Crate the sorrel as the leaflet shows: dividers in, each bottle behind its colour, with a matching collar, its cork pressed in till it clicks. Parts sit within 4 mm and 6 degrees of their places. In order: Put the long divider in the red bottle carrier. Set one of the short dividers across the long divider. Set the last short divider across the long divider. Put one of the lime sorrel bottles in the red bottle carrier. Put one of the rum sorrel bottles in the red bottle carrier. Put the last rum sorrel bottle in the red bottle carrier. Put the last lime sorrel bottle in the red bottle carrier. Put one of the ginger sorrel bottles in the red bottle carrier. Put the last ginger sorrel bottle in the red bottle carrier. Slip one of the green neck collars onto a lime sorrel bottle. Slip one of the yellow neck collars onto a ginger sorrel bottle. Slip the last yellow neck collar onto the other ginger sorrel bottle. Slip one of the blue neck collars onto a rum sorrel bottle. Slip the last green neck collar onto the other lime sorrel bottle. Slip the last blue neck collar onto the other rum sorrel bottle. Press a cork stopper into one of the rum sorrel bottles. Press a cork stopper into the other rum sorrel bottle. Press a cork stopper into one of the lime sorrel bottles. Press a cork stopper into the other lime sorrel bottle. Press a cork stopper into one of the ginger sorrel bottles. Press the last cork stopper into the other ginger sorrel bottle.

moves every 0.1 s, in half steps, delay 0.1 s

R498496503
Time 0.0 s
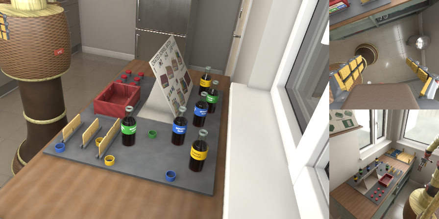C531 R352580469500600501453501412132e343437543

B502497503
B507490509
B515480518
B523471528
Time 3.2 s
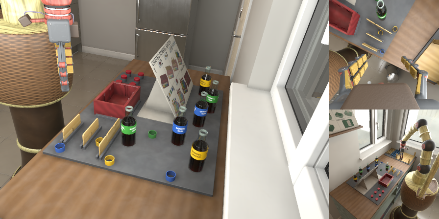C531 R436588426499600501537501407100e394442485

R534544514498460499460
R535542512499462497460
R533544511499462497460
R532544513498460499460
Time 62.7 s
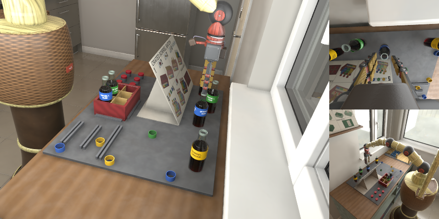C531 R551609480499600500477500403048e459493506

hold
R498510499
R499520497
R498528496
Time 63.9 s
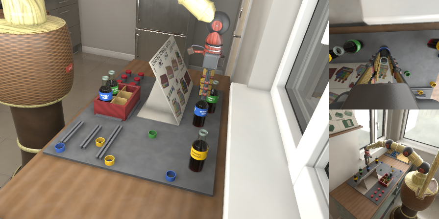C531 R551617479500600500477500403026e460499505

hold
R496480500
R489462498
R474440488500500500500
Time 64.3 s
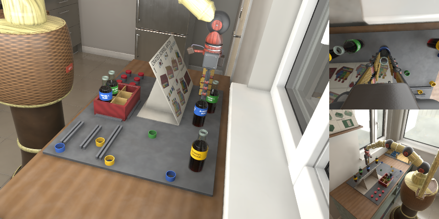C531 R551615479500600500477500403025e460498505

R452426479
R434420473
R423422468
R418428469
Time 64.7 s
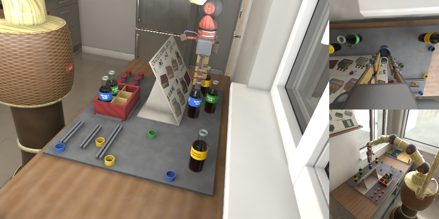C531 R540601475500600500477500403025e452483504

R416434468
R410442474
R403446477
R397452487
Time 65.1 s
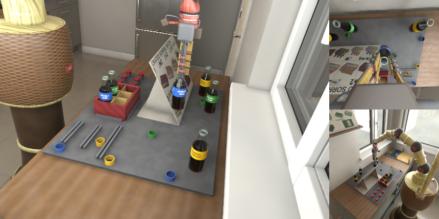C531 R522589468500600500477500403025e439465502

R396458496
R395468512
R395476524
R398482537
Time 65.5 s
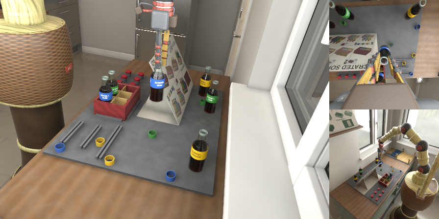C531 R500582468501600500477500403025e424450504

R400486546
R402490554
R404494558
R411498558
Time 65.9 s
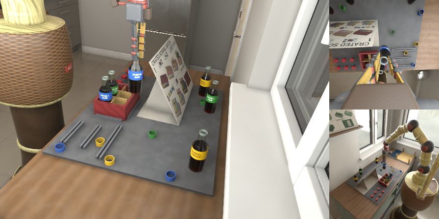C531 R476580480501600500477500403025e406438512

R423502551
R449510536
R471516520
R490510505
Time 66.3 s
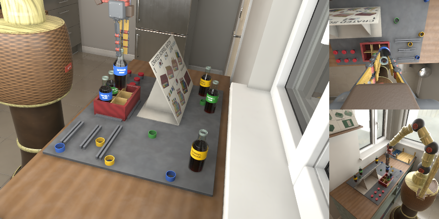C531 R465583488500600500477500403025e400436516

R497500501
hold
hold
hold
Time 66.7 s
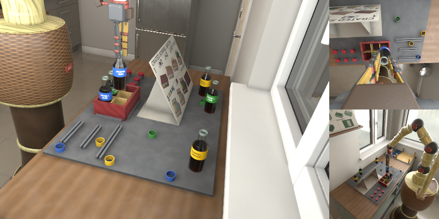C531 R465584488499600500477500403025e400436516

hold
R497494501
hold
hold
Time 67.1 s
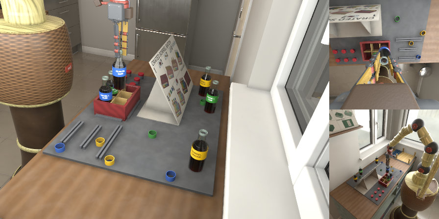C531 R464583488499600500477500403025e400436516

R498508499
R497522498
R497538498
R498548499
